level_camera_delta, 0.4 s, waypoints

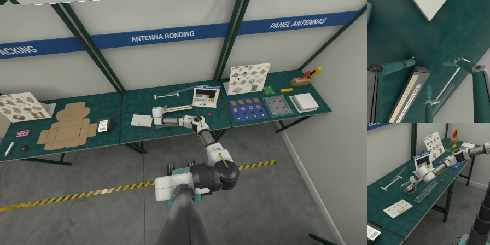R -235 1119 654, -6 83 56, -10 -56 82, 75, tips 0 -44 200, 38 22 199, -38 22 199. Base. Camera 1160, 0 91 41, 100 0 0

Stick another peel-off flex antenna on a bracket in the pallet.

R490505513499461500501t500500500i500500500m500500500 B500500500
